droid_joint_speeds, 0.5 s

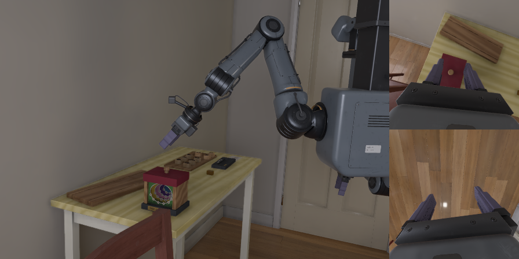R joints 29 -4 6 74 11 -101 93, 595 -243 706, 5 14 -99, 95 -30 0, 94. L joints 151 6 83 138 42 -7 -7, 144 666 1043, 25 60 -76, 92 -38 0, 50. Torso joints 385. Base. Camera -1152 715 1338, 98 -11 -19, -10 -99 4

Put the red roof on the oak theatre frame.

done
